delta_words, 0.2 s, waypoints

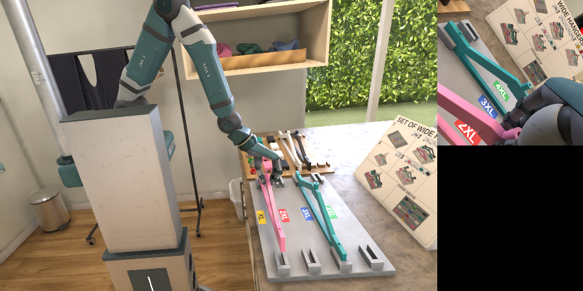R 119 440 697, -2 98 -20, 100 3 4, 8, tips 16 36 125, 22 59 125, 4 58 126. Base. Camera 603, -4 39 92, 99 10 0

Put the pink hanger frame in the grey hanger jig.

R down 19 close 8t500509498i500496499m500495498 B500500501
